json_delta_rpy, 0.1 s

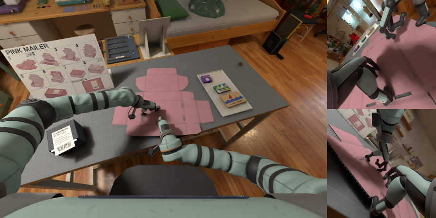R 357 6 28, 33 3 -94, 93 18 33, 33, tips 13 7 92, 13 69 91, 5 36 63. L 458 71 1, 1 0 -100, -35 94 0, 32, tips 12 -9 91, 13 -70 92, 5 -37 62. Base. Head 0 55. Camera 76 0 627, 55 0 -84, 0 -100 0

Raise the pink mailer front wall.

{"right": {"position": {"x": 1.5, "y": -0.3, "z": 3.0}, "grip": 0.23, "thumb": {"thumb_x": 0.7, "thumb_y": 1.7, "thumb_z": -1.1}}, "left": {"grip": 0.41}}
